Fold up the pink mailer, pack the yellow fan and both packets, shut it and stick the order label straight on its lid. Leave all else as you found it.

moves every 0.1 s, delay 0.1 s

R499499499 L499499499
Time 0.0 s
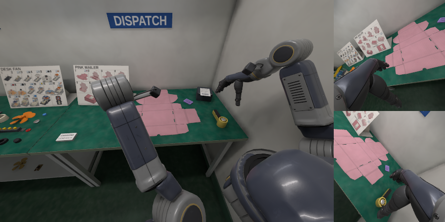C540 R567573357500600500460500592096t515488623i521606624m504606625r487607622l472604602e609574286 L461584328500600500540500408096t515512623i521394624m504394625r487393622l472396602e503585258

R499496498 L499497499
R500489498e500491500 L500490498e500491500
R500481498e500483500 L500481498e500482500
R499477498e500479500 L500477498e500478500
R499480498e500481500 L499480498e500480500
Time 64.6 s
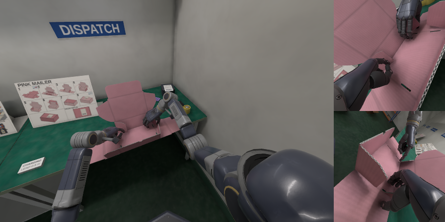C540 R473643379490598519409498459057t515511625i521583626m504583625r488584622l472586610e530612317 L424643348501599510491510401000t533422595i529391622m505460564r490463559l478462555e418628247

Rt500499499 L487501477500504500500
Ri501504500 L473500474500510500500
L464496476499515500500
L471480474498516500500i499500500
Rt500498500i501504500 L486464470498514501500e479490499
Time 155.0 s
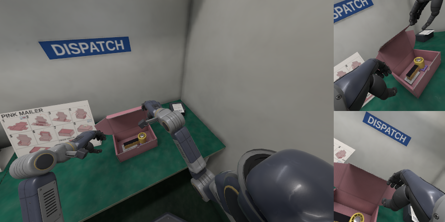C540 R472602362458584534466451580041t515519624i521575625m504575626r487576621l473578609e538632290 L416618325520594528510527404042t515482625i520425625m504425625r488424622l473422610e422633236

R529496514485497500500 L487475501500484490500
R528497515485497500500 L487475502499484490500
R528498515485496501500 L486475502499484491500
R528497515485496501500 L486476502499484491500
R522497511488497501500 L490481501500488493500
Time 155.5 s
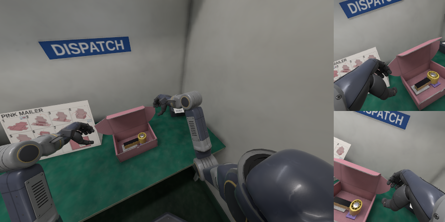C540 R488601369455589505460475588042t515519624i521575625m504575626r487576621l473578609e542624304 L409604327527590534543521412042t515482625i520425625m504425625r488424622l473422610e416627245

R511498504 L496490500500494496500
hold
hold
hold
hold
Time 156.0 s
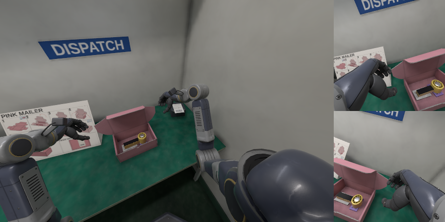C540 R492600371454589497459482589042t515519624i521575625m504575626r487576621l473578609e543622306 L407600327529589536551518416042t515482625i520425625m504425625r488424622l473422610e415626247

L500500499
L500501499
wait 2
L500499499
hold
R498500502499500499500 L500499503
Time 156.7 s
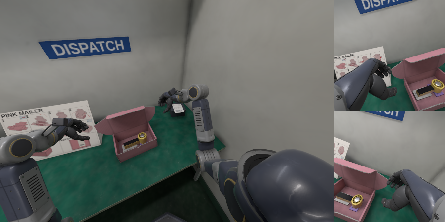C540 R492600371454589497459482589042t515519624i521575625m504575626r487576621l473578609e543622306 L407601327529589536551518416042t515482625i520425625m504425625r488424622l473422610e415626247

R485501515497500498500 L497501520497499499500
R471502529495499497500 L493503540493498497500
R464503536494499497500 L491504550492498495500
R464505535494500497500m500499500r500498500l500498500 L492504548492497495500t500499500r500502500l500502500
R472510522496500498500t500505500i499498500m500498500 L498509534495498498500t500494499i500503500m500501500l500503500
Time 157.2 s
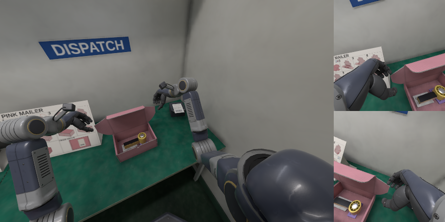C540 R480602383459590489457491590042t515519624i521575625m504575626r487576621l473578609e536611317 L404602344533590528554507416042t515482625i520425625m504425625r488424622l473422610e411616259

R482515508t500503500i500497500m500496500r500497500l500497500 L504515519498499499500t500496500m500503500r500503500l500501500
R488519499500501500500t500501500i500498500m500499500r500497500l500496500 L508520509m500501500r500503500l500504500
R489522495t500504499i500497499m500498499r500495500l500494500 L510522506t500493498i500504499m500503499r500505500l500506500
R489524495t500502500i500497500m500496500r500497500l500497500 L509524505t500497500i501505500m500505500l500503500
R490523496t500504500i500496500r500497500l500498500 L508522505l500503500
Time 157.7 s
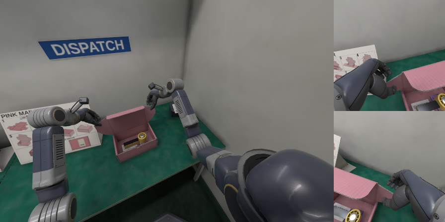C540 R470612386460591486457495590034t515523624i521572625m504572625r488570621l473572609e533614314 L407612354534591525555502417031t515475624i520429625m504428625r488430622l473428610e414618260

R494514498 L506514503t500502500i500499500m500499500
Rt500503500i500499500 Lt500494499i500503500m500501500
Rt501509498i500496499m500497499 Lt500501500i499500500m499500500
Rt500501500i500499500m500499500r500496500l500495500 Lt500496500i500503500m500503500r500505500l500505500
Rt500505499i500497500m500497499r500494500l500494500 L500499499t500500501i500503500m500503500r500503500l500503500
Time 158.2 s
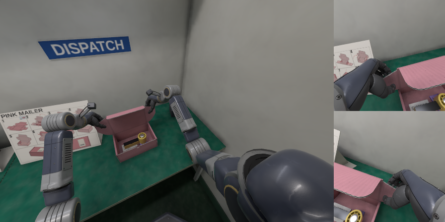C540 R468617386460591487457494590023t516529623i521567625m504567625r488568621l473571609e533616313 L409617355534591525555503417026t515473624i521432625m504431625r488431621l473430610e416620258

Rt499500501i500498501m500495500r500495500 Lt500497500i500505500m500505500r500505500l500505500
Ri500497501r500495500l500495500 Lt500497500i500505500m500505500r500505500l500506500
Rt500501501i500496500m500496500r500495500l499495500 Lt500496500i500505500m500505500
Rt500503500i500494500m500495500r500495500l499495500 Li500505500m500505500r500505500l500506500
Rt500504500i500494500r500495500l500495500 Lt500497500i500505500m500505500r500505500l500506500
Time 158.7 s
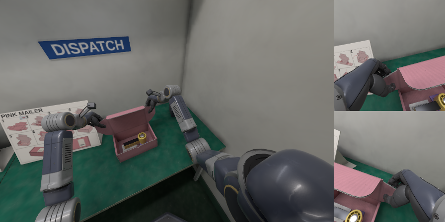C540 R468617386460591487457494590017t515531624i521563626m504561625r488560622l472562609e533616313 L409617355534591525555503417015t515469624i521439625m504438625r488439622l473438610e416619258

Rt500504500i500495500m500495500r500495500l500495500 Lt500497500i500505500m500505500r500505500l500506500
Rt500504500i500494500m500495500r500495500l500495500 Lt500496500i500505500m500505500r500505500l500506499
Rt500504500i500494500m500495500r500495500l500495500 Li500505500m500505500r500505500
Rt500504500i500494500m500495500r500496500l500496500 Lt499496500i500506500m500505500r500505500
Rt500504500i500495499m500496500 Lt499496500i500504500m500505500l500501500
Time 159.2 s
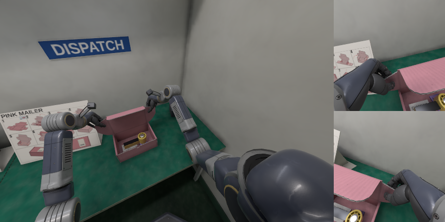C540 R468617386460591487457494590003t515536624i521554626m504554625r487553622l472555609e533616313 L409617355534591525555503417003t516464624i521446626m504445625r488447622l473446609e416619258

Rt500503499m500499500l500496500 Lt500496500
Rt501509497i499495498m500499499r500498499 Lt501495498i500504498m500501499r500505500l500505500
Rt501516494i499493497m501497498r500497499 Lt501488495i499507497m500501498
Rt502517494i499492497m501497498 Lt502482493i499509496m500503498r500503499
R500499498500501500500t502518494i499491497m501496498l501498499 L501499499500499500500r500503498l500501500
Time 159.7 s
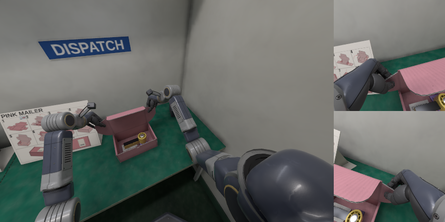C540 R468617386460591487457494590000t515538624i521551625m504552625r487551622l472551610e533616313 L409617355534591525555503417000t515464624i521450625m504449624r487451623l473451609e416619258

R501499497498507500500m500496498r501497499 L501499497499493499500t502481493m500503499
R501499495496514499500 L503499496498486498500
R501499494496518498500i500491496 L504499496497483498500
R501499494496518498500 L504499495496483497500
R501499493495518499500 L504499495496483497500
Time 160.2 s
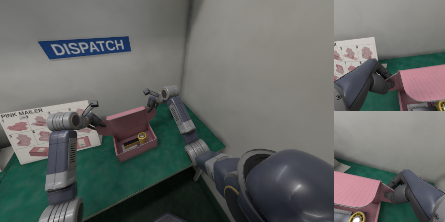C540 R469617384459591491477500597000t515538624i521551625m504551625r487551622l472550609e531617311 L409617354531591529571498429000t515463624i520451625m504450624r487451622l472451609e419620260

R500499493495518499500 L505499496497483497500e504496507
R500499494495518499500 L505499497497483496500e503495508
R499499494494517499500 L505499497497484494500
R499499494493517500500e493494504 L506499498496484493500
R499499494492517501500 L506500498496484492500
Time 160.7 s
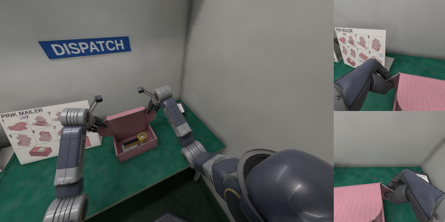C540 R469617382458591495510510599000t515538624i521551625m504552625r487551622l472550609e527617310 L411617352529590532588488455000t515464624i520451625m504450624r486450622l472451609e421618264

R498500493492516502500 L506500497498484492500
R497500492492516503500t502517493l500501500 L507500496499485492500
R498499492492516504500 L508500496500485492500
R498500491493516506500 L508500496502485491500
R498500491495516507500 L509500496503485492500
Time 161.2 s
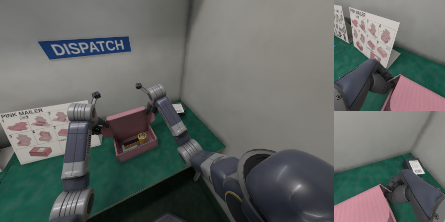C540 R469617380452588497538525589000t515538624i521552625m504552625r487551622l473550609e523616310 L413617351531586539595473483000t515464624i520451625m504450624r487450622l473451609e425617266

R497501490496516507500 L509501496504484494500
R497501489497516507500 L510501496505484495500i500506498r502504498
R497501489498516508500 L510502495506485495500
R498503487501515508500 L511504493509486497500
R499504485505514509500 L511505491512487500500t501481493i499508497m501505498r501503498
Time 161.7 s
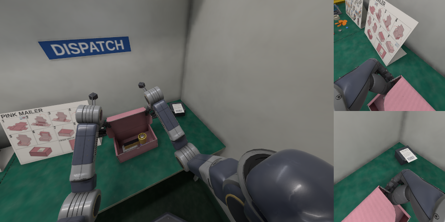C540 R468618376442581510560534572001t516537624i521552626m504553625r487551622l473550609e520620305 L416618349524580555594466508000t516464624i521449626m504448625r488449622l473451609e431621264

R499506484508513510500 L511506490513488502500
R499506484509512510500 L511506491513488502500
R499506485508512510500 L510506492512488500500r500502499
R498507486507513510500 L509506493512488499500
R498506488506514510500 L509507494512487499500
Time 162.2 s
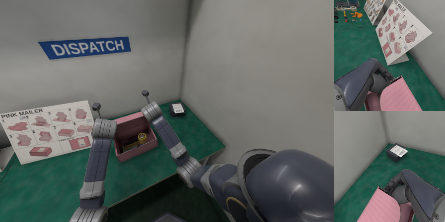C540 R470620370438568538573532560001t516536624i521552625m504553625r487552622l473550609e523629292 L420620345504567574591468524001t516464624i521449626m504447625r488448622l473451609e436629254

R498507488506513511500t501519493i499493497 L509507494513488499500
R500510488510508511500 L508510492514494502500
R502513487514502510500 L507513490516499505500
R504514486515499509500 L507514488517502507500
R504515487516497509500 L507514489516503508500
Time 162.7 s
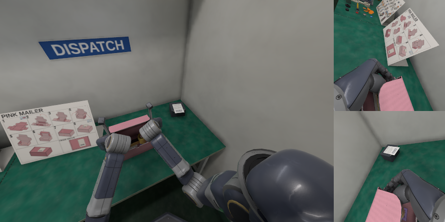C540 R471624365436548560576533555001t515536624i521551625m504553625r487552622l473550609e532637275 L423625341490547588590467529001t515464624i521450626m504447625r487448622l472451609e440636239

R504516489517495508500 L506515490515504509500
R504515490516494506500 L505514491514505509500
R501509492509496504500 L504508495509505505500
R499504496 Li500507498m500507497
hold
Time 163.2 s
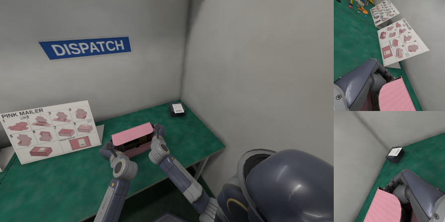C540 R473629362430528566571525566001t515537624i521552625m504553625r487552622l473550609e541639260 L425630337489527596595475518001t515464624i521449626m504447625r487448622l472451609e441639223

R498501498500498501500
hold
Rr501495497 L503499500
R498501498500497501500
R498501499501494498500
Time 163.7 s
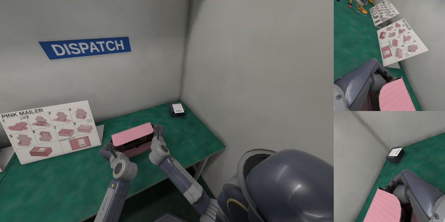C540 R473630361430527566571524566001t515537624i521552625m504553625r487552622l473550609e542639260 L425630337489527596595475518000t515464624i522450626m504447625r487448622l472451609e441639223

R499500500503491495500
R500500501504489494500r501497498
R499500501503489494500t501514496i499494498m500496499r500498499
R499500500502493497500t500505499i500498500m500499500r500499500 Lm501508496
Rt500499500i500501500m500501500r500501500l500501500
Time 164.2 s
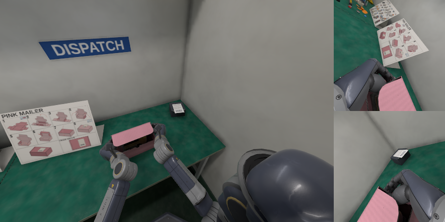C540 R474629362425532558564513576001t516537624i521552626m504553625r488552621l473550609e543639257 L425630337489527596595475518001t515464624i522450626m504447625r487448622l472451609e441639223

Rt500498500i500502500m500502500r500502500l500502500
Rt500497499i500503499m500504500r500504500l500504500
R498501499500498500500t500496500i500504500m500505500r500504500l500505500
Rt500492500i500514500m500510500r500513500l500514500
R499500499t499495500i500513499m500512500r500509500
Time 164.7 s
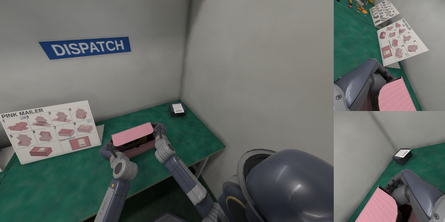C540 R473630362424532556562513577011t516532624i521558626m504558625r487556621l473555609e543639257 L425630337489527596595475518000t515464624i522450626m504447625r487448622l473451609e441639223

Ri499511498m500507500r500508500
Ri500501500m500502500l500505500
R502499497t500499500r500502500l500503500 Li499504498
R507499486
R513500473i500499500m500501500r500501500l500502500
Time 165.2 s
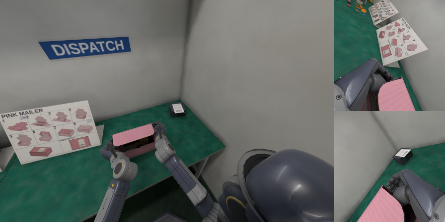C540 R474630361423532556562513577024t515528624i521567626m504567625r487567622l473568609e544639254 L426630337491527596595475516000t515465624i521451625m504449625r487448621l473451609e441639223

R516500467t500499500m500501500r500501500
R518499471500500500500t500496500i500504500m500504500r500504500l500505500
R529499489r500504500
R541500508t500496500i500504500m500504500r500504500l500504500
R545498518500500500500t500495500i500505500m500505500r500505500l500505500
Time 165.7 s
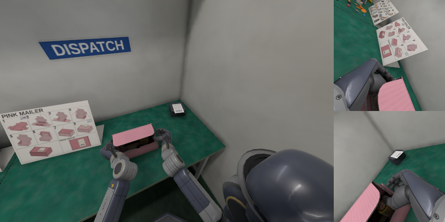C540 R486630350423532556562513577031t515524624i521570626m504570625r487571622l473573609e550635239 L425630338491527596595475516000t515465624i521452625m504449625r487448621l473451609e441639223

R543495521500499499500i500503500l500503500 Lt502480493i500502499m500507496r501502499
R529490519498494493500t500494500i500505500m500505500r500505500l500505500
R512483515497488487500t500496500
R499477512496483483500t500495500i500505500m500504500r500504500l500505500
R493475511496481481500m500503500r500503500 Lr500501500
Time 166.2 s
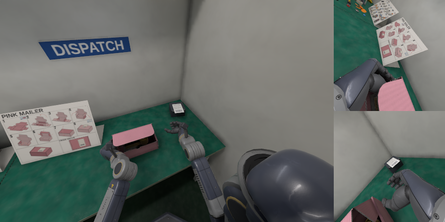C540 R501625360422544545554508584044t515517624i521576626m504577625r487577622l473579609e543638250 L425630338491527596595475516000t515465625i521452625m503449624r488448621l473451609e441639223

R490474511496481481500t500496500i500504500m500504500r500504500l500504500
R489474511496481481500t500497500i500503500m500503500r500504500l500503500
R489475511496481480500t500496500i500504500m500504500r500504500l500503500
R488476509495481480500r500503500l500503500
R487479507495482481500t500496500i500504500m500504500r500504500l500503500
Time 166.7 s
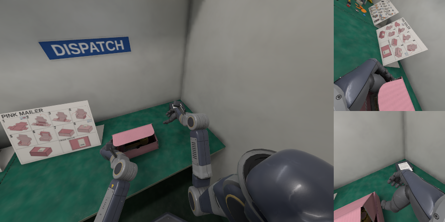C540 R496613365433573514522502598055t515512624i521582626m504582625r487583622l473585609e528633285 L425630337491527596595475516000t515465625i521452625m503449624r488448622l473451609e441639223

R483482504496482481500t500496500l500503500
R474487499496481481500t500496500i500504500m500504500r500504500l500503500
R465492494496481481500t501497500r500503500l500503500
R458498488496482481500t501496500i500504500m500504500r500504500l501501500
R453504484496482481500m500503500r500503500l500502499
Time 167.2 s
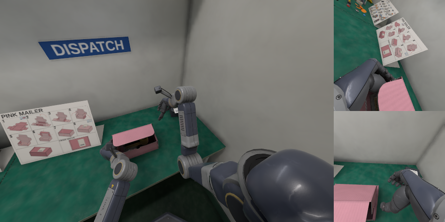C540 R483607364463592487488509599065t515507624i521587626m504587625r487588622l472590609e519620304 L425630337490527596595475516000t515465625i521452625m503449624r488448622l473451609e441639223

R451507482496481481500t500496500i500504500m500504500r500503500l500503499
R451507482496481481500t500496500m500503500r500503500l499504499
R451506483496482481500t500496500i500503500m500504500r500503500l500503499
R454507484496483483500i500502500r500503500l500502499
R471510484497489489500
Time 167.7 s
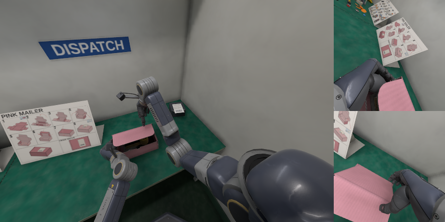C540 R459611355505596473462527588076t515501624i521592626m504592625r487592622l472593608e506607310 L426630337491527596595475516000t515465625i521452625m503449624r488448622l473451609e441639223

R491513484499495495500
R503514485
R507513486 Lt503479493m502508495l499501500
R505509491 L500500499499504503500
L498499499497507506500
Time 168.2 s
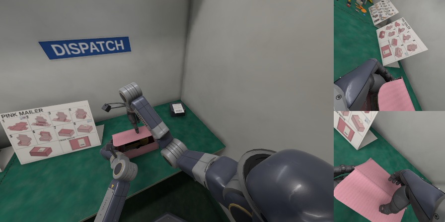C540 R456618348515595472457531585077t515501624i521593626m504593625r487594622l473593608e507612306 L426630337491527596596475516000t515465625i521451625m504449624r488448622l472451609e441639222

L497499499497509507500
L498499500497509507500t502485495m500505497
Lt500495499i500501500m500502499r500501500
L500500500500502501500t500501500i500499500m500499500r500499500l500499500
Lt500502500i500498500m500497500r500497500l500497500
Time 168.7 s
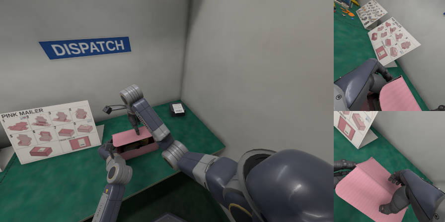C540 R456618348514595472457531585077t515501624i521593626m504593625r487594622l473593608e507612306 L425630337499531595599487505000t516465625i521450626m505449624r488448622l472451609e442639219

Lt500503500i500497501m500496500r500495500l500495500
Lt500503499i500492502m500495500r500495500l500495500
Lt499510499i501481500m500489501r500489500l500483500
L501499499t499507499i500483499m499490501r500491500l500486500
Lt499503500i500490498m499492501r500492500l500491500
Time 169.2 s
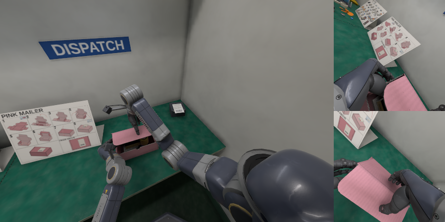C540 R456618348514595472457531585077t515501624i521593626m504593625r487594622l473593608e507612306 L425630337500531595599487504018t516473624i521440627m505440624r488439621l472439609e442639218

Lt500498500l500496500
L501499497m499498500l500497500
L506499488t500499500
L512499478m500498500r500499500
L514499473t500501500l500499500
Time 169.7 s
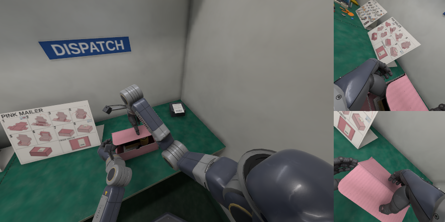C540 R456618348514595472457531585078t515500624i521593626m504593625r487594622l473593608e507612306 L427630334500531595599486504024t515473624i521433625m504434625r488434622l472431609e443639213

L512500473t500502500i500498500m500497500r500497500l500498500
L504500474
L492500475t500505500i500495500m500496500r500495500l500495500
L476500476
L465499476t500504500i500496500m500496500r500496500l500496500
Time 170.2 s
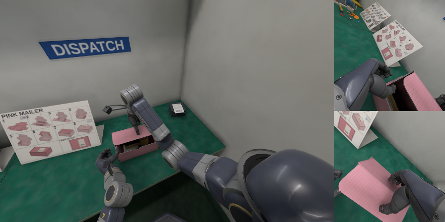C540 R456618348514595472457531585078t515500624i521593626m504593625r487594622l473593608e507612306 L427630320500531595599486504031t515476624i521430625m504430625r488429622l472427609e446637198

L461499476t500504500i500496500m500496500r500496500l500496500
L463499478
L477499486
hold
L500500499
